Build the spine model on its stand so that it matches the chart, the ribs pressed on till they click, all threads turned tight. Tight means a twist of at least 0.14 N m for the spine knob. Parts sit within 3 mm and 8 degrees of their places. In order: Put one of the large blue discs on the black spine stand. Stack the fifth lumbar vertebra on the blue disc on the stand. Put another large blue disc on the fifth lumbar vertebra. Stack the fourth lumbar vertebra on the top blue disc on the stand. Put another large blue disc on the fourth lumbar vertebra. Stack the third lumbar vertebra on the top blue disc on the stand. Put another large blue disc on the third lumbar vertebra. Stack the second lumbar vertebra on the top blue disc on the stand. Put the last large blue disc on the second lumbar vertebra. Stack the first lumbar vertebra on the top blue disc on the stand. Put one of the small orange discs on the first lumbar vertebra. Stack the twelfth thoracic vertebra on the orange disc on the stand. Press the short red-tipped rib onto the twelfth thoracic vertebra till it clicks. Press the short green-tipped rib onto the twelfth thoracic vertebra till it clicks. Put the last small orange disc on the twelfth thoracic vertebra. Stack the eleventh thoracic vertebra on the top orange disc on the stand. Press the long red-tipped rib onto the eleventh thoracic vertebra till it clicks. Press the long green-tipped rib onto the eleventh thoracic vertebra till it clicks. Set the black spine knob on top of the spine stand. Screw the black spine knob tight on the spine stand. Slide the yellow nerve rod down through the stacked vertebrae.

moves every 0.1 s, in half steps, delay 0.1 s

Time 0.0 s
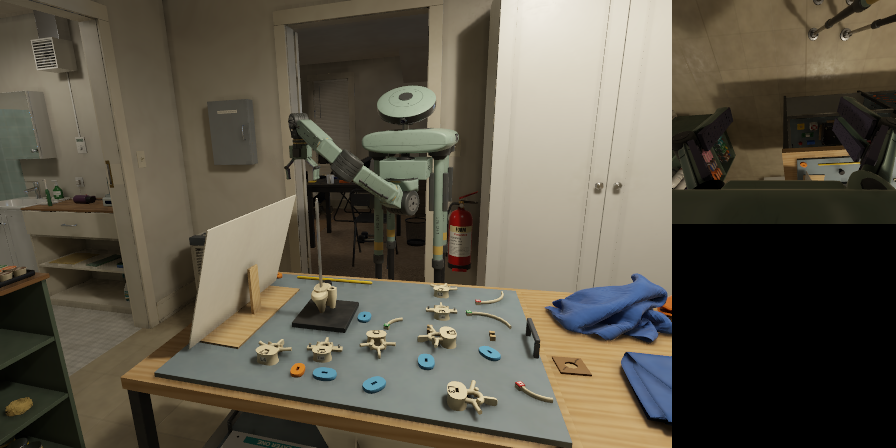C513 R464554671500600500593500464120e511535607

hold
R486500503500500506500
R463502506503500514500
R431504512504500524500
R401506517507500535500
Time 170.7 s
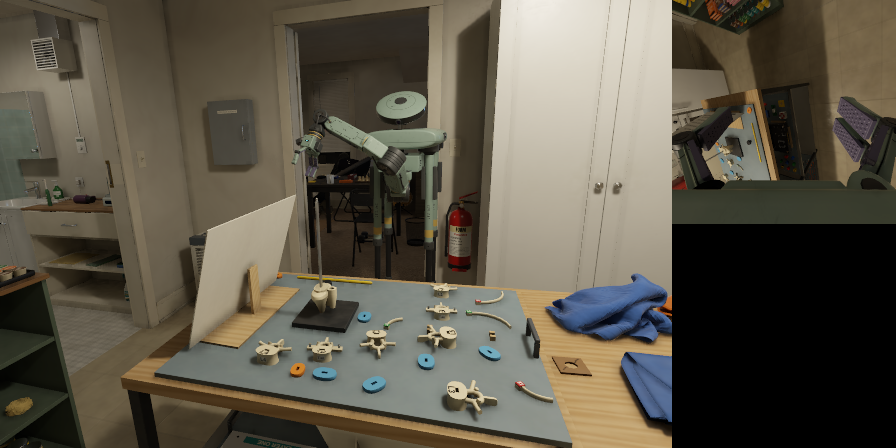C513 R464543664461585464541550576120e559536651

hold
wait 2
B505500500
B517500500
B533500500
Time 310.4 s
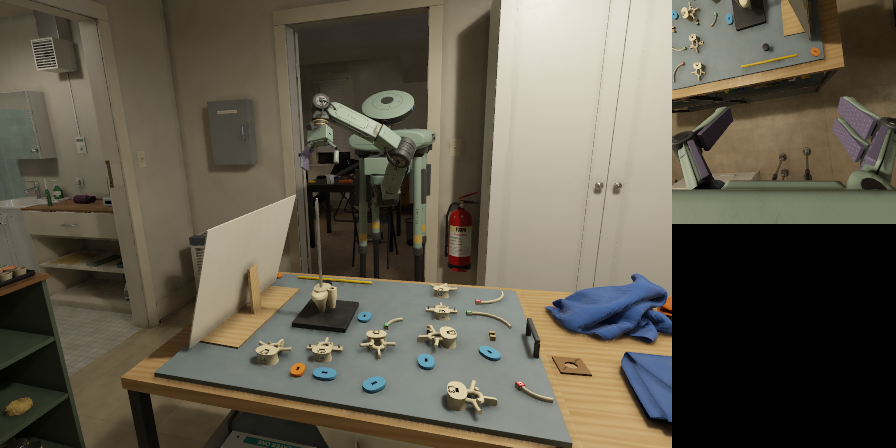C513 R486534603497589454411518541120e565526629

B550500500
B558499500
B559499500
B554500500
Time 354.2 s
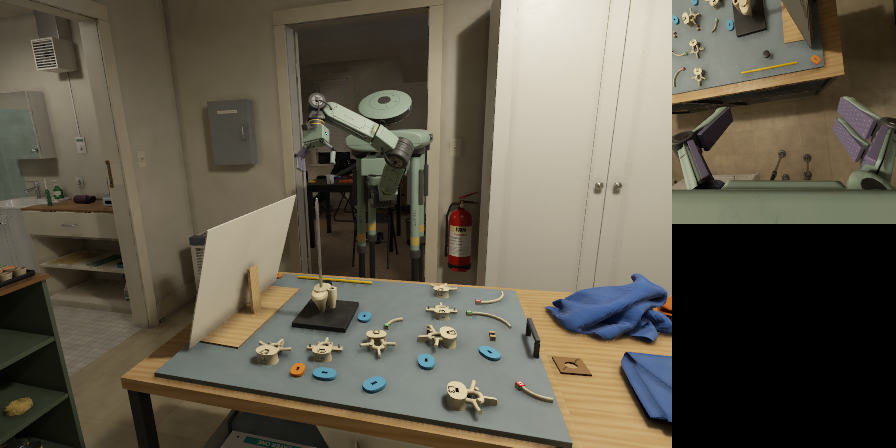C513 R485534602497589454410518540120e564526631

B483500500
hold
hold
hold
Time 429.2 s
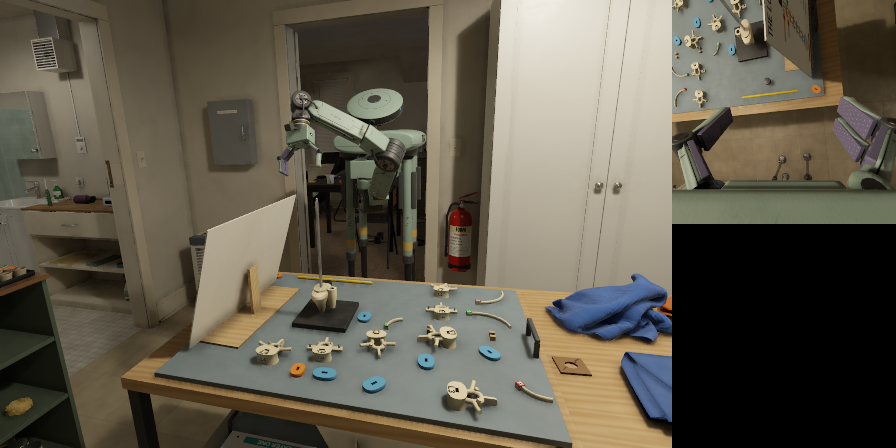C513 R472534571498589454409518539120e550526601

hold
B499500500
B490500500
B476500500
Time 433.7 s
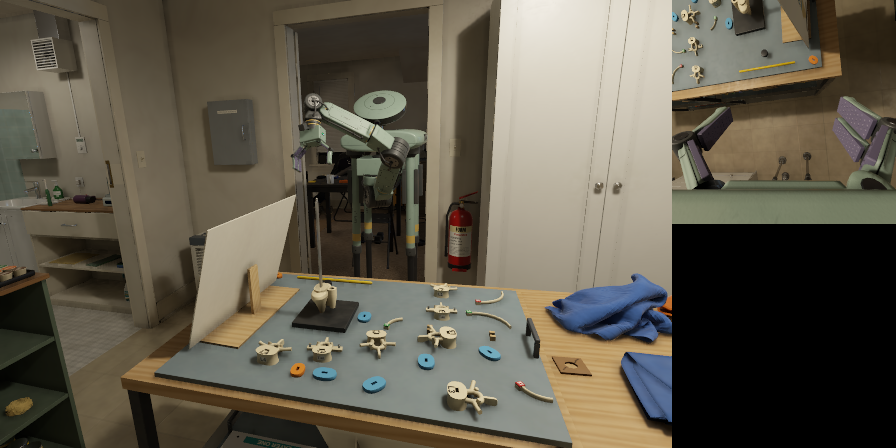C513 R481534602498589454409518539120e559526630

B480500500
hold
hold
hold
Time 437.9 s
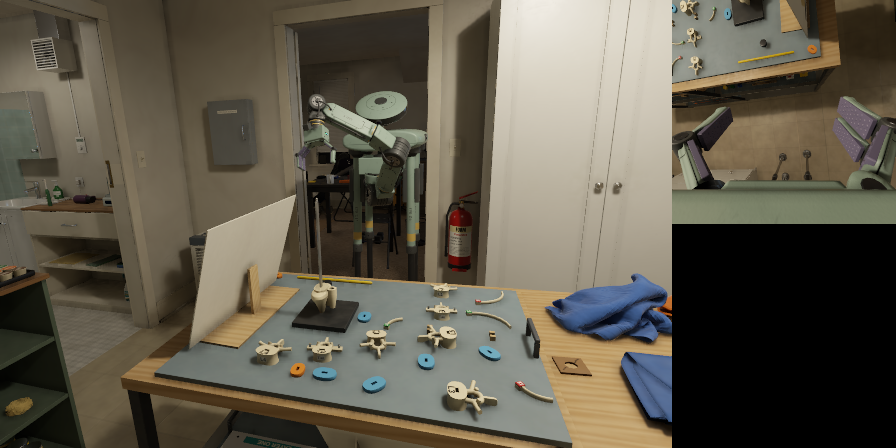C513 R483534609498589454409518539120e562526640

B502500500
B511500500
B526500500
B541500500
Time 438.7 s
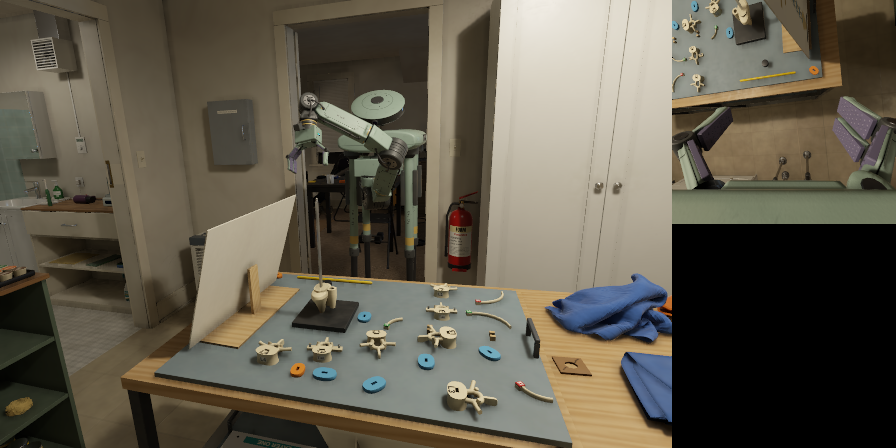C513 R476534587498589454409518539120e555526620

B543500500
B528500500
B512500500
hold
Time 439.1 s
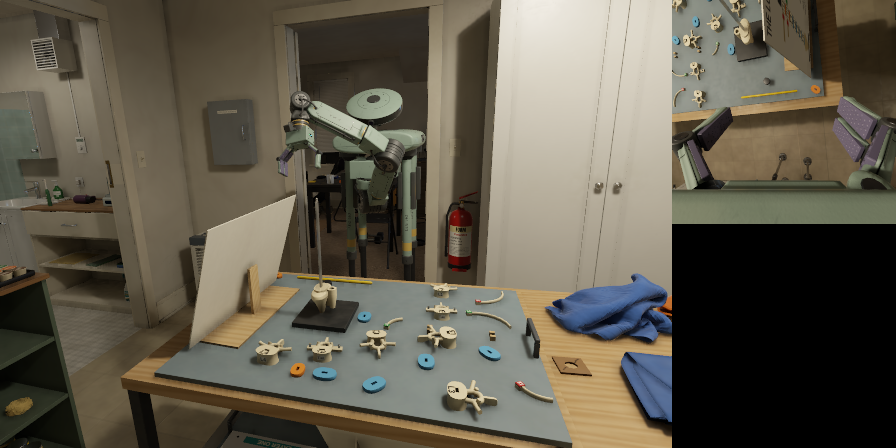C513 R471535570498589455409518538120e549526602

hold
hold
hold
hold
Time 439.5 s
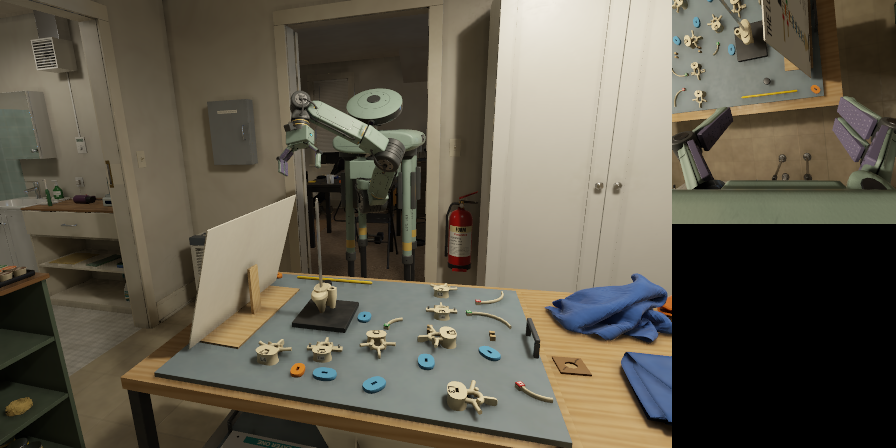C513 R471534571498589454409518538120e549526602

hold
B499500500
B491500500
B478500500
B462500500
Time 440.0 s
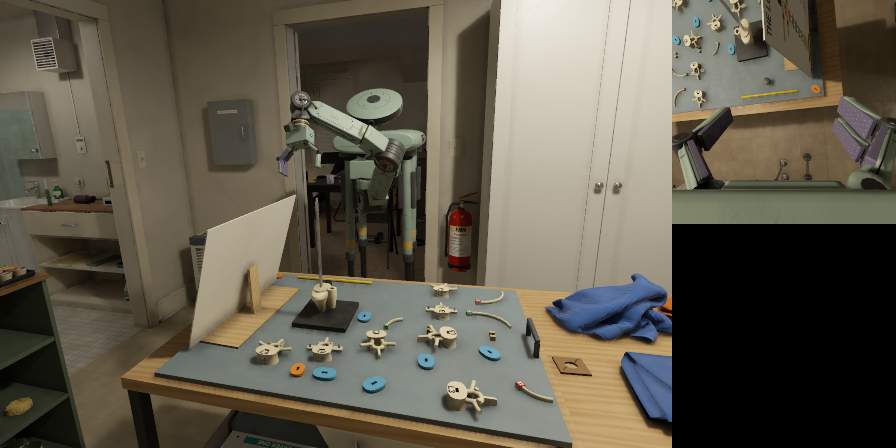C513 R472535573498589455409518538120e551526605

B449500500
B441500500
B440500500
B446500500
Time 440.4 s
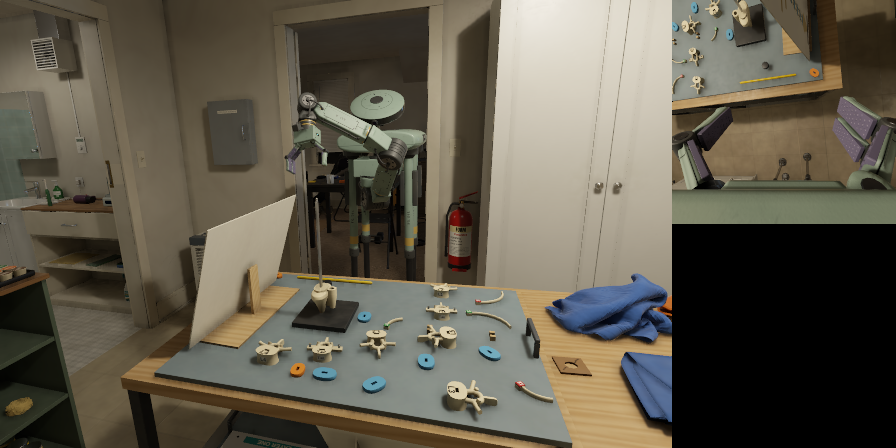C513 R477534590498589454409518538120e555526621

B456500500
B471500500
B487500500
hold
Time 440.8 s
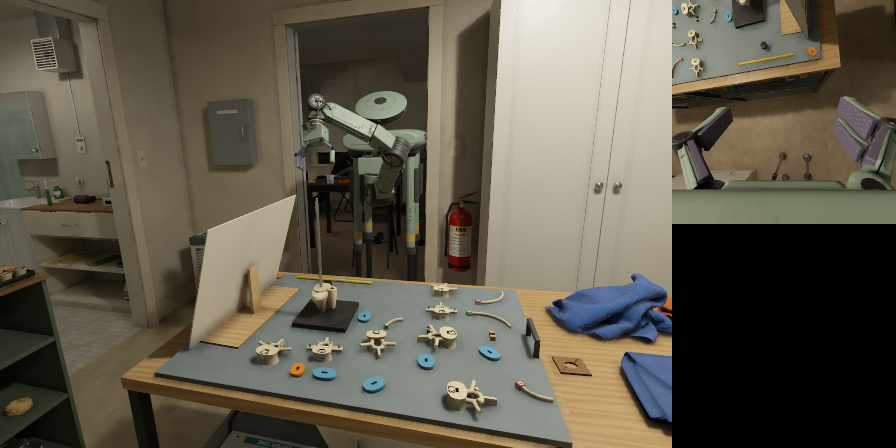C513 R483534610498589454409518538120e562526640

hold
hold
hold
hold
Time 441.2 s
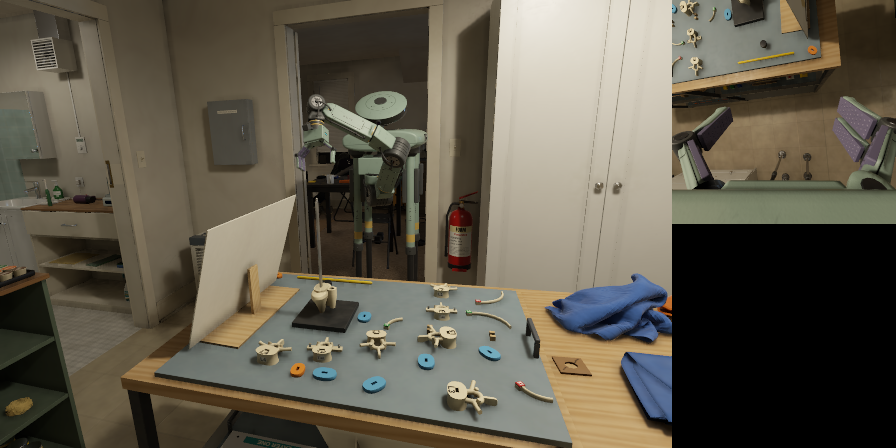C513 R483534609498589454409518538120e561526639

hold
B501500500
B508500500
B521500500
B537500500
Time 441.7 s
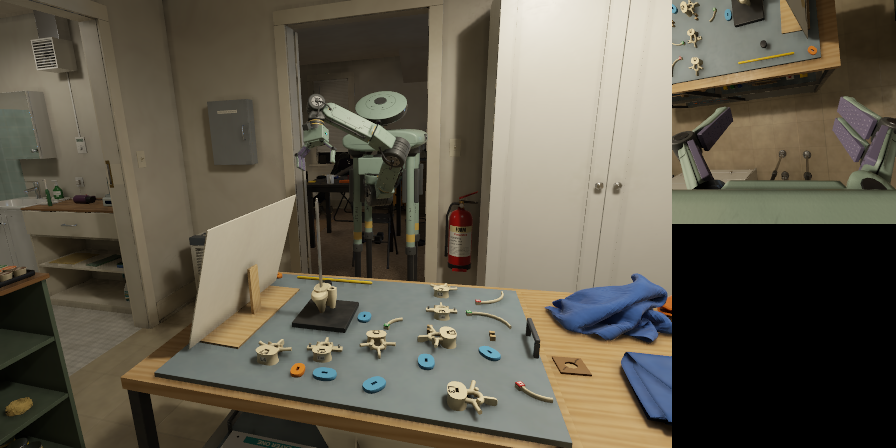C513 R483534608498589454409518538120e561526638

B549499500
B557499500
B558499501
B554500501
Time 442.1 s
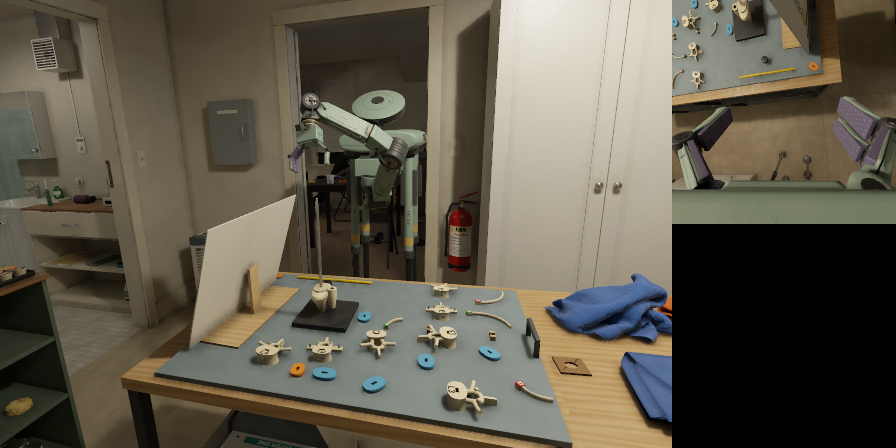C513 R476534587498589454409518538120e553526615

B545500500
B530500500
B514499500
hold
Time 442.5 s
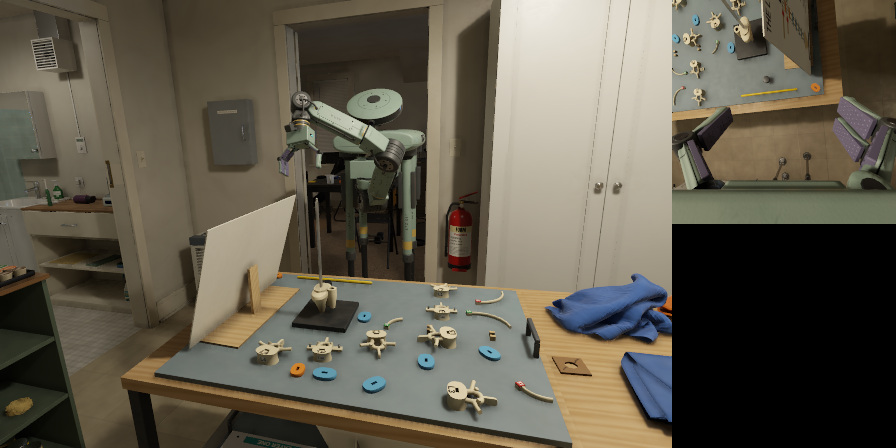C513 R471535571498589455409518538120e549526602

hold
hold
hold
hold
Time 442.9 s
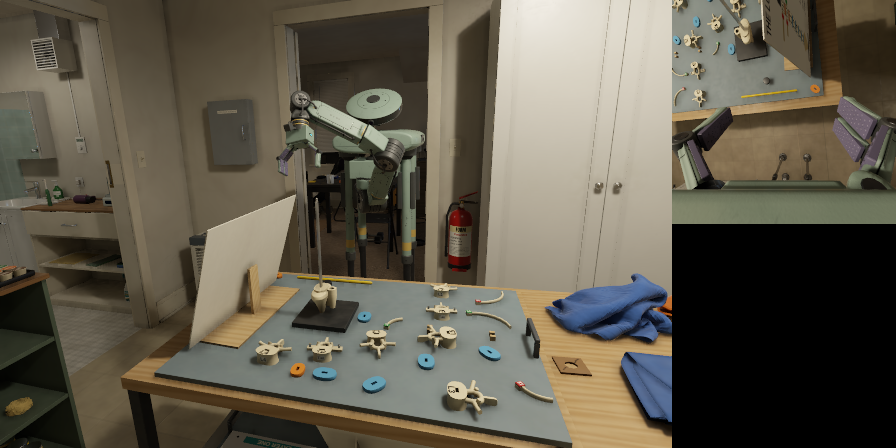C513 R471534572498589454409518538120e549526602

hold
B499500500
B492500500
B479500500
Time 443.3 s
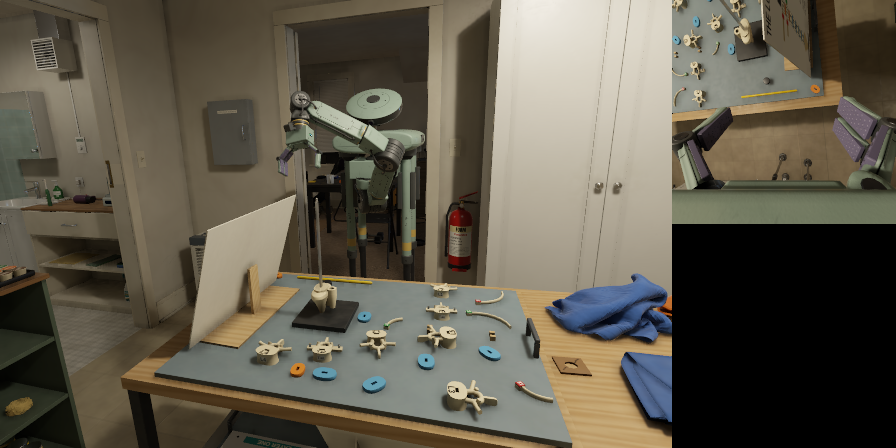C513 R471534572498589454409518538120e549526602

B463500500
B450500500
B441500499
B441500499
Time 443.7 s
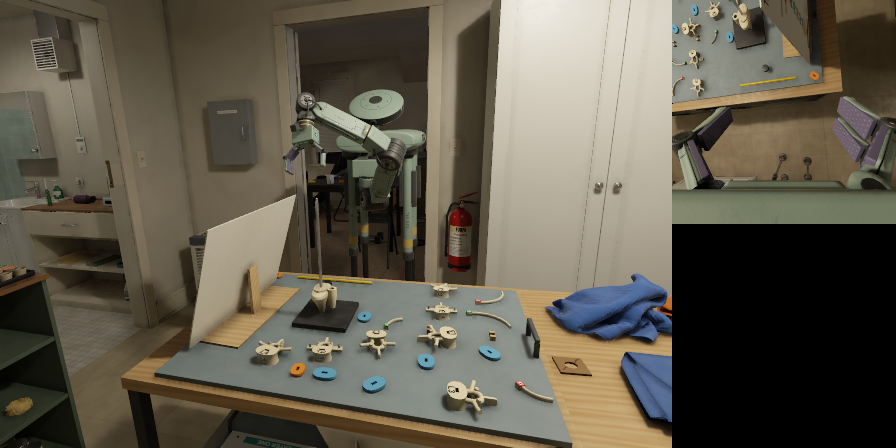C513 R476534587498589454409518538120e553526615

B444500499
B455500500
B468500500
B485500500
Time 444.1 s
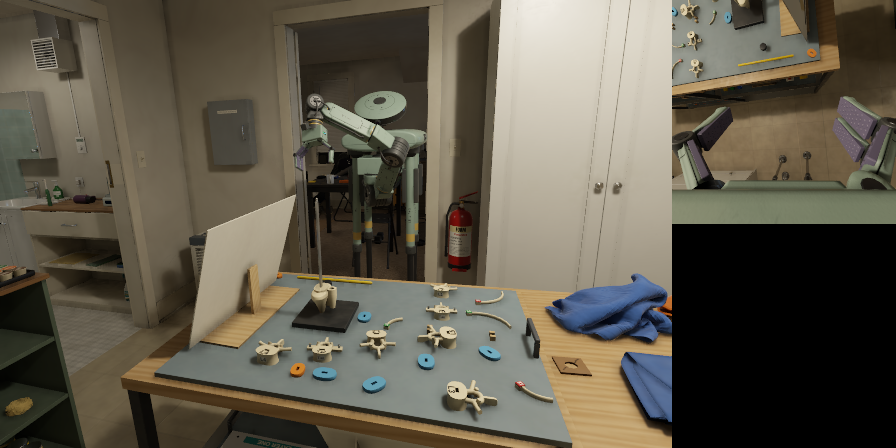C513 R483534610498589454409518538120e561526639

hold
hold
hold
hold
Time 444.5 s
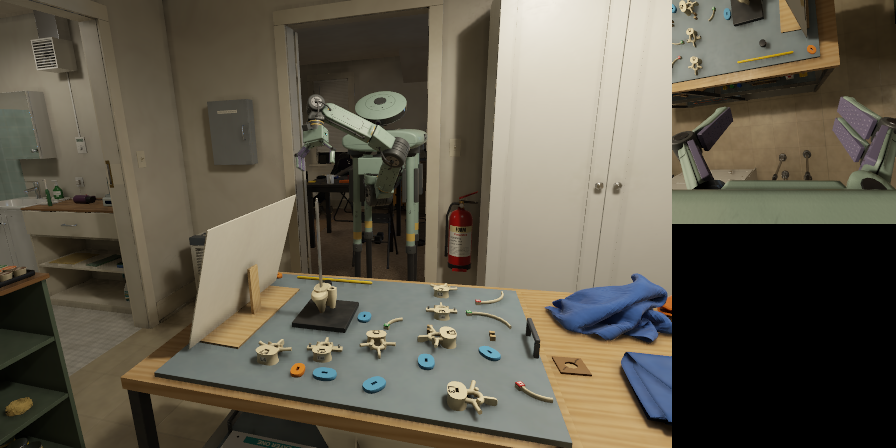C513 R483534609498589454409518538120e561526640

hold
hold
B500500500
B507500500
B519500500
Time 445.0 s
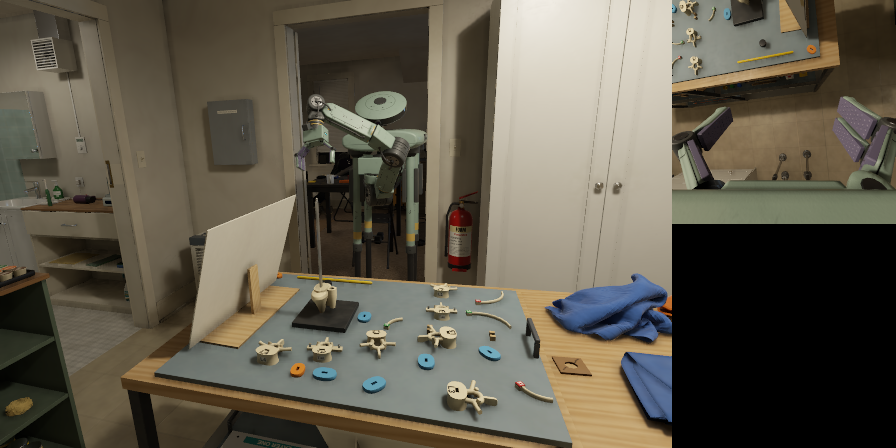C513 R483534609498589454409518538120e561526639

B535500500
B549499501
B558499501
B560499501
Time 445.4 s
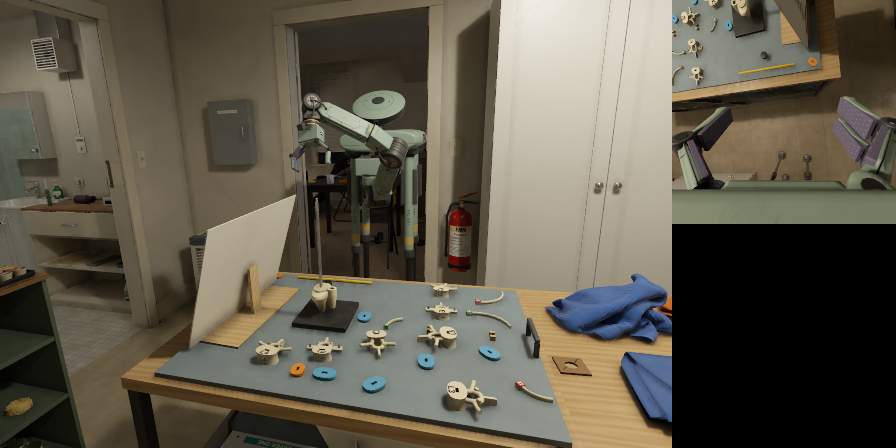C513 R477534592498589454409518538120e555526622

B555500500
B547500501
B535500501
B518500500
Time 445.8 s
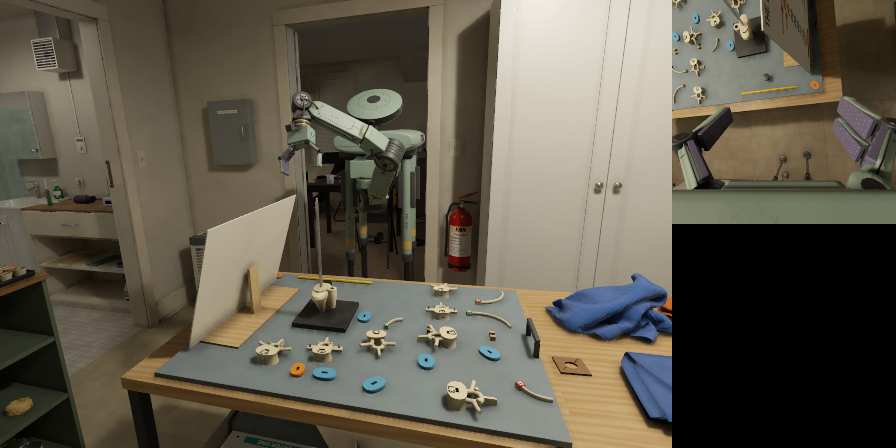C513 R471534573498589454409518538120e550526606

hold
hold
hold
hold
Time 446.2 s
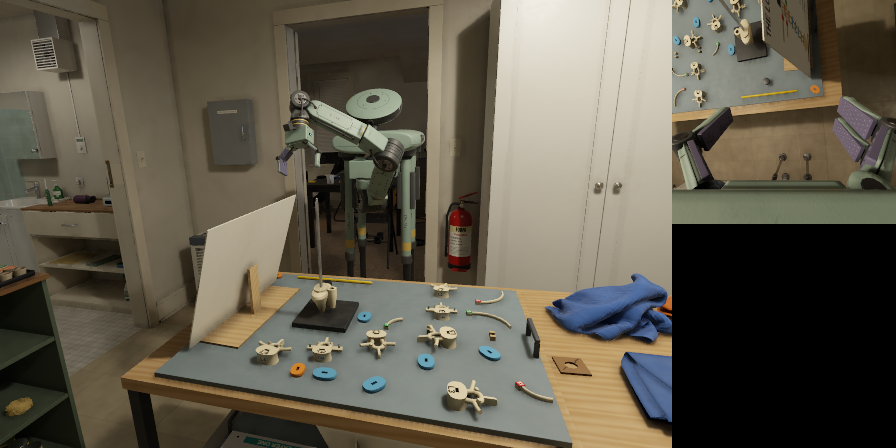C513 R471534572498589454409518538120e549526602

hold
hold
hold
hold
B499500500
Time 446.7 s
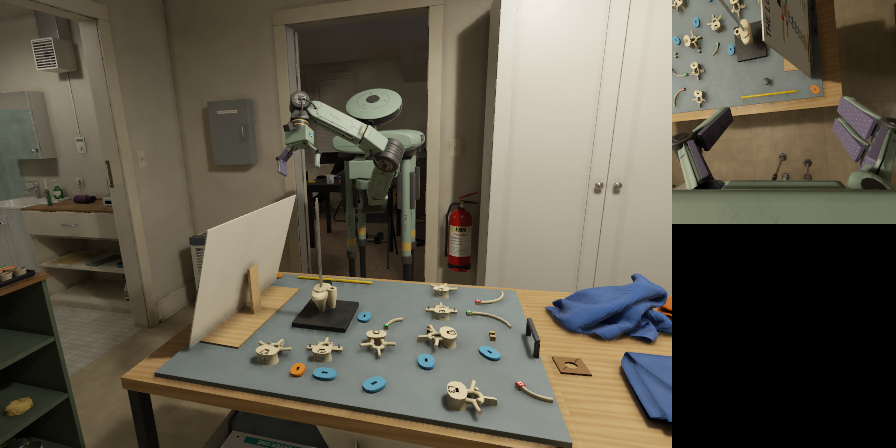C513 R471534571498589454409518538120e549526602

B490500500
B476500500
B460500500
B449500500
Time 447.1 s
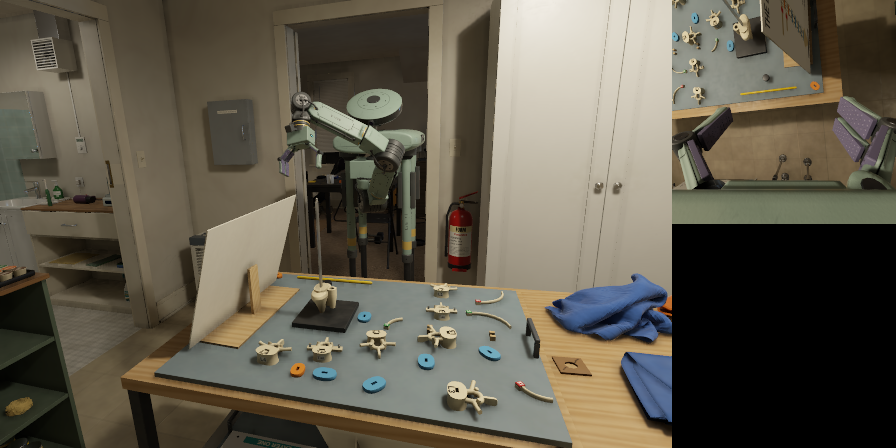C513 R473534579498589455409518538120e551526610

B442500500
B441500500
B446500500
B455500500
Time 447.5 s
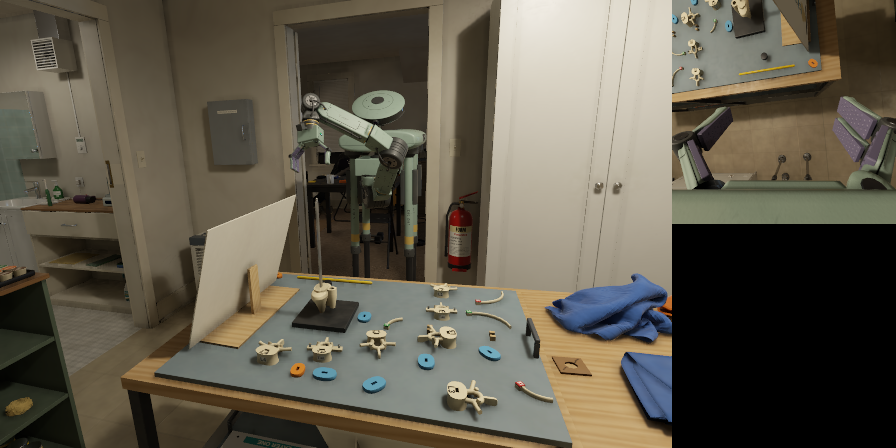C513 R480534599498589454409518538120e557526627

B470500500
B486500500
hold
hold
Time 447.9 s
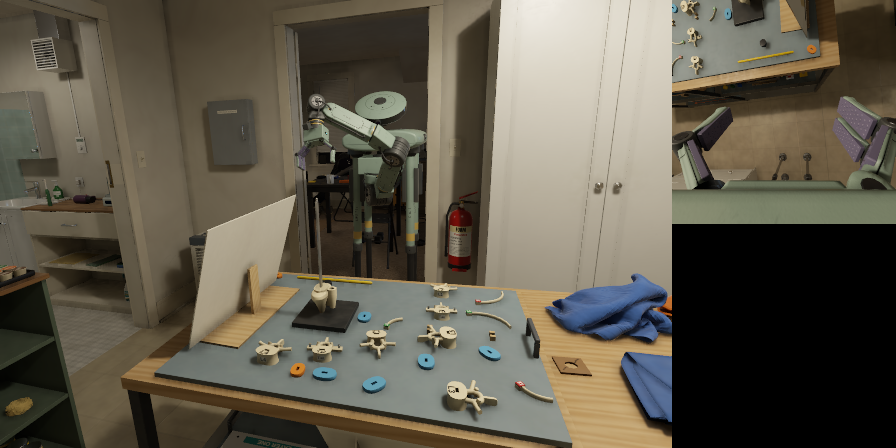C513 R483534610498589454409518538120e561526640

hold
hold
hold
hold
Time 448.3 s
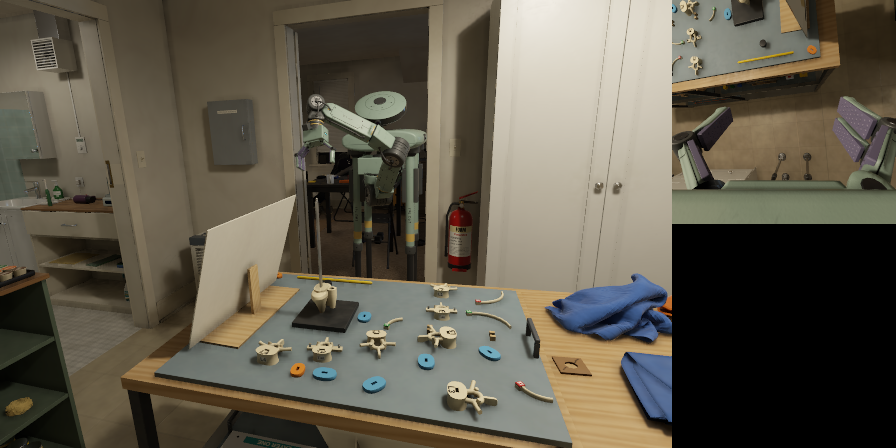C513 R483534609498589454409518538120e561526640

B501500500
B508500500
B521500500
B537500500
B550499500
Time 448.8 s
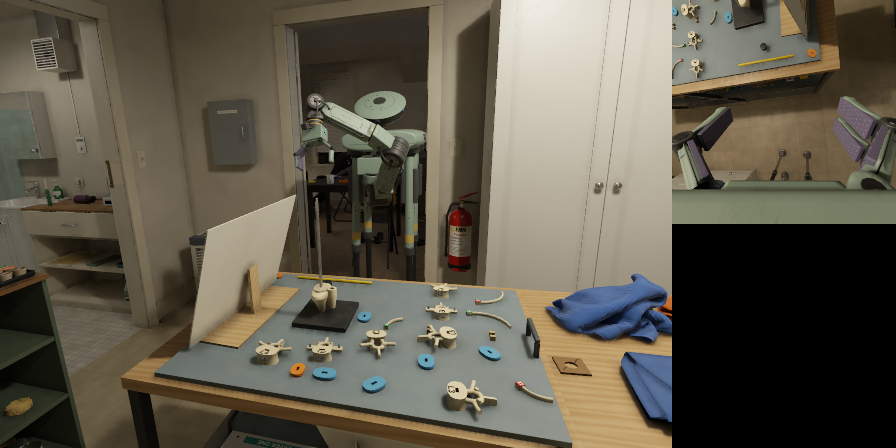C513 R481534603498589454409518538120e559526633

B557499500
B559499500
B555500500
B547500500
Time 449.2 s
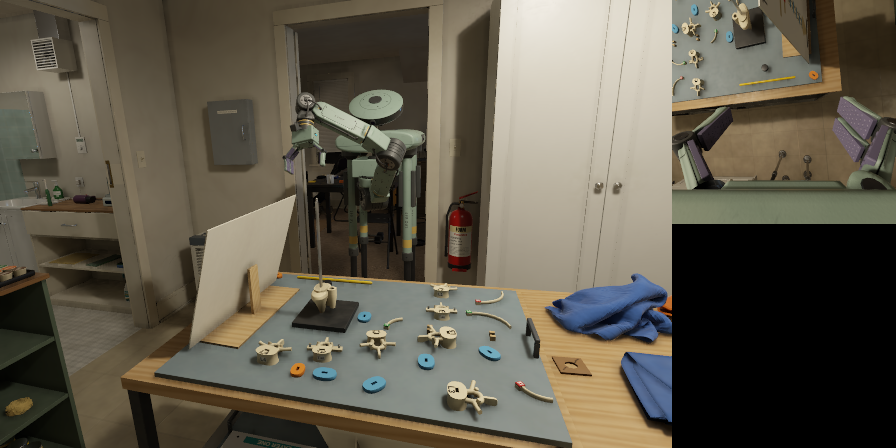C513 R474534582498589454409518538120e553526616

B533500500
B515499500
hold
hold
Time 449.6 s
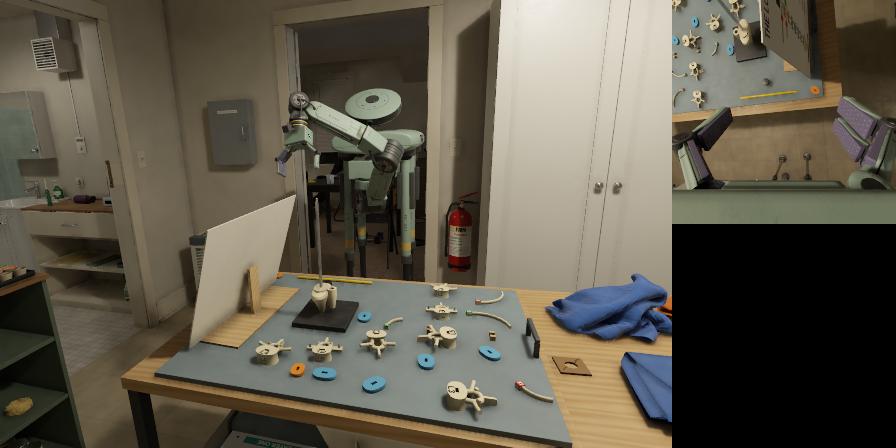C513 R470535571498589455409518538120e548526602

hold
hold
hold
hold
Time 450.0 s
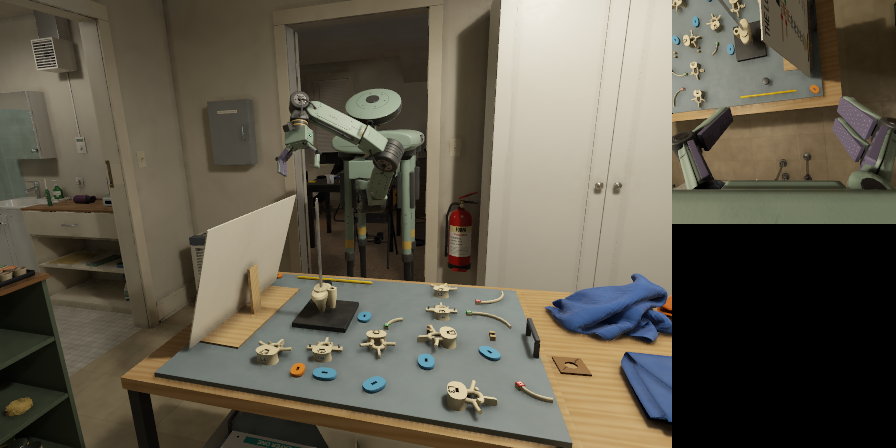C513 R470534572498589454409518538120e549526602

B497500500
B488500500
B473500500
B458500500
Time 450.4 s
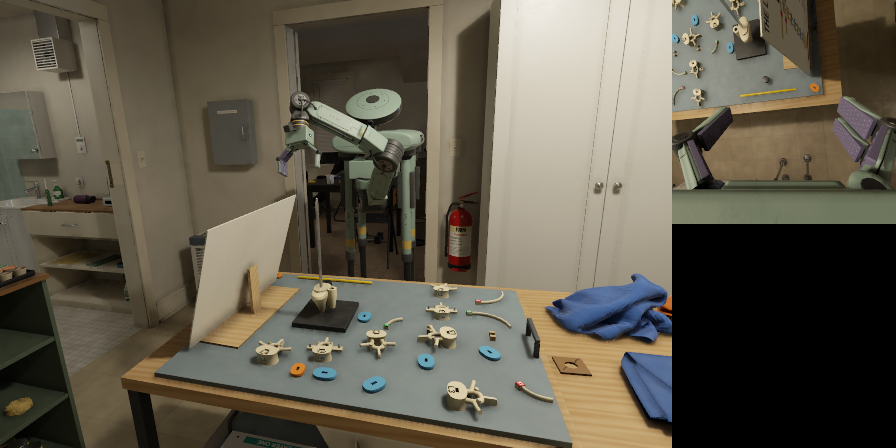C513 R472535576498589455409518538120e550526607

B446500500
B440500500
B442500500
B449500500
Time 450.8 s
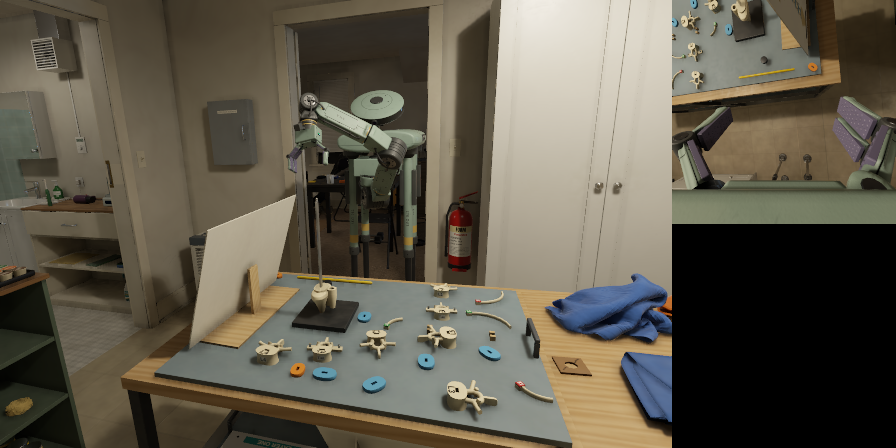C513 R478534596498589454409518538120e555526623

B459500500
B473500500
hold
hold
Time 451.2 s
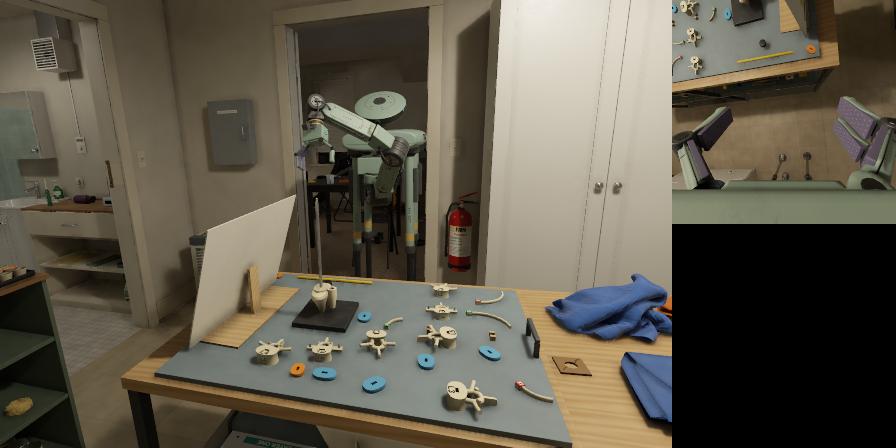C513 R483534611498589454409518538120e561526641

hold
hold
hold
hold
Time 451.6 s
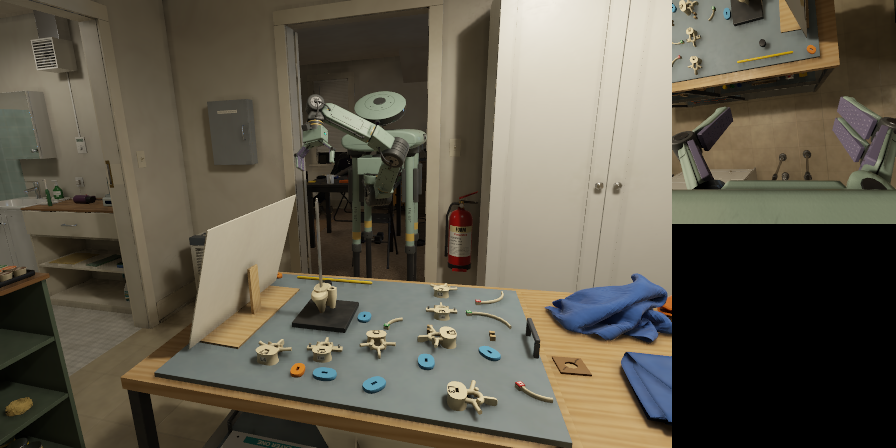C513 R482534610498589454409518538120e561526640

hold
B501500500
B510500500
B524500500
